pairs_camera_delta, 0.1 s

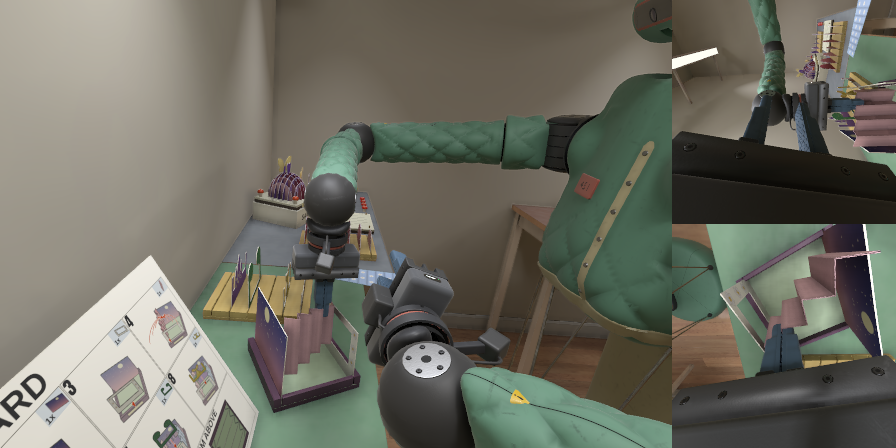R -26 155 699, -8 94 34, -97 0 -23, 0. L 74 63 501, -2 -37 93, -38 86 34, 30. Camera 519, 8 -94 -33

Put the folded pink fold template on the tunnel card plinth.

R: position x=+1 y=+28 z=+4 rotation rx=-0.2 ry=+2.8 rz=+1.3 | L: position x=+1 y=+0 z=+0
